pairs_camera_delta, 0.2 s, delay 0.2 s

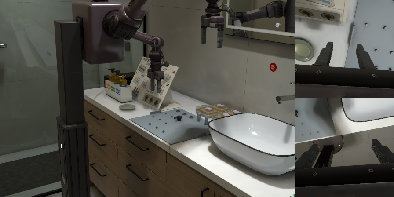R 283 -246 1657, 0 96 29, 44 26 -86, 110. L 48 -52 2231, 0 96 29, 58 24 -78, 48. Base. Camera 746, 0 -96 -29

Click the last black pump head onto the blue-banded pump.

R: position x=+0 y=+0 z=-1 | L: position x=+65 y=+45 z=-69 rotation rx=-0.1 ry=+0.1 rz=-0.1 | base forward=+0 left=+0 turn_left=+0.0
